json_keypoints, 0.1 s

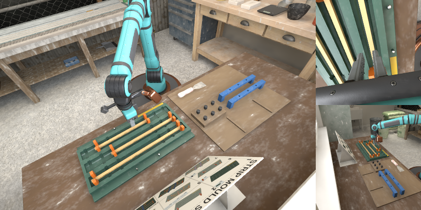R 408 -595 87, 0 0 -100, -93 36 0, 19. Base. Camera 822 -851 695, -45 50 -74, 80 59 -9
{"arm": {"points": [408.3, -595.6, 207.4, 426.4, -602.4, 87.4, 390.2, -588.5, 87.4]}, "base": [0.0, 0.0, 0.000]}

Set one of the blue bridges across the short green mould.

{"arm": {"points": [447.3, -528.7, 211.0, 465.6, -535.1, 91.0, 429.3, -521.3, 91.0]}, "base": [0.1, -0.1, 0.000]}
